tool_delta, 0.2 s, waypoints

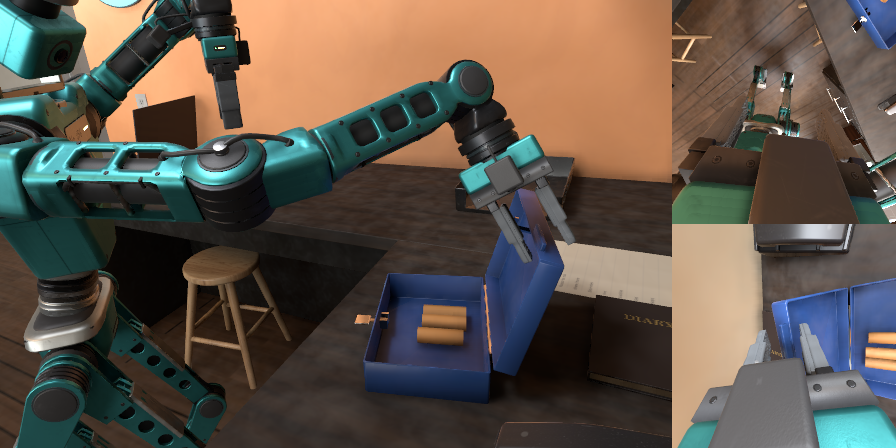R 230 266 520, 41 83 -37, -84 51 21, 42. L -188 129 801, 0 100 0, 28 0 -96, 94. Camera 484, -3 39 92, 100 8 0

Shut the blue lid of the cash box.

R494503516500500500500 L500500500
